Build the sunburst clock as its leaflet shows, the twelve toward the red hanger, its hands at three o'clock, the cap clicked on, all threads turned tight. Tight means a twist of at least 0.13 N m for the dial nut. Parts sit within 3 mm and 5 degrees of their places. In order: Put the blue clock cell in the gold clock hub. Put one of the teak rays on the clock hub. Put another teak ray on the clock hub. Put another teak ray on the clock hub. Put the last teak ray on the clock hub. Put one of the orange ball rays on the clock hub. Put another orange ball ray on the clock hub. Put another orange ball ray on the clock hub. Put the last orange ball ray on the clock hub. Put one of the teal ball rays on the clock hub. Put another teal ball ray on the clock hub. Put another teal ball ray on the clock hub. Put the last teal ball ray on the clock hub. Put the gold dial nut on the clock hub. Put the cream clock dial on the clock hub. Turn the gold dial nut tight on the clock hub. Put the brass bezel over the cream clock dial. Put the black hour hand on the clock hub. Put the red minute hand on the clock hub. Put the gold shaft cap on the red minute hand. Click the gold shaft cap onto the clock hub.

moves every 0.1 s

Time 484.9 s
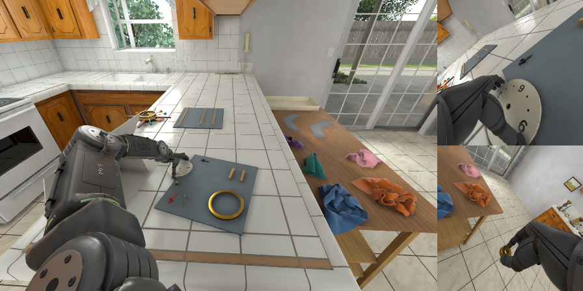C533 R658616310500600500591500542008t513526604i513556606m505538553r491536547l482535542e604569231 L451642418511599499470502405081t513529591i518392592m503392592r490391590l475398573e424559335 E548533

L499501498500500501500
L500501498
Lt500500501
hold
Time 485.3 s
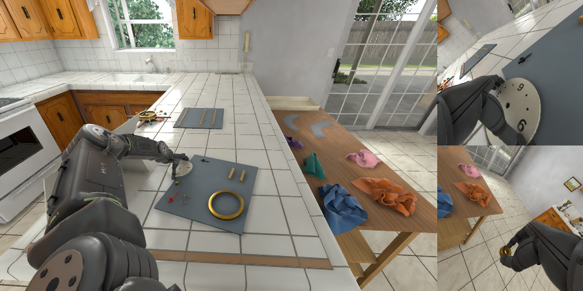C533 R658616310500600500591500542008t513526604i513556606m505538553r491536547l482535542e604569231 L450643418510599499470502405081t513530591i518392592m503392592r490391590l475397573e426559336 E548533

hold
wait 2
Li500505504m500504504r500505504l501505505
L500499498m500510508r500510508
Li500505504r500505504l501505505
